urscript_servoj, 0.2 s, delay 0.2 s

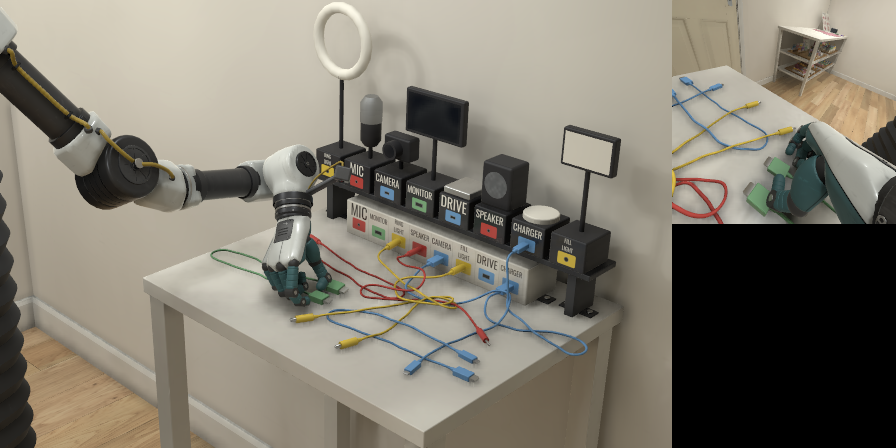R joints 20 30 54 -2 -108 170, 293 -597 2, 0 -41 -91, -100 1 -1, 19, tips 19 23 106, 17 71 108, 6 43 75, -10 40 67, -22 39 60. Torso joints 422. Base. Camera -1058 -1269 809, 83 39 -41, 43 -90 1
servoj([0.3433, 0.5278, 0.9372, -0.0330, -1.8791, 2.9656])
rq_move(205)
set_thumb([0.019, 0.023, 0.106])
set_index([0.017, 0.071, 0.108])
set_middle([0.006, 0.043, 0.075])
set_ring([-0.010, 0.040, 0.067])
set_little([-0.022, 0.039, 0.060])
set_torso([0.422])
set_base([0.000, 0.000, 0.0000])

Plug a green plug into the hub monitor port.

servoj([0.3247, 0.5257, 0.9293, -0.0264, -1.8682, 2.9657])
rq_move(203)
set_thumb([0.014, 0.022, 0.107])
set_index([0.016, 0.070, 0.107])
set_little([-0.021, 0.039, 0.060])
set_base([0.000, 0.000, -0.0001])
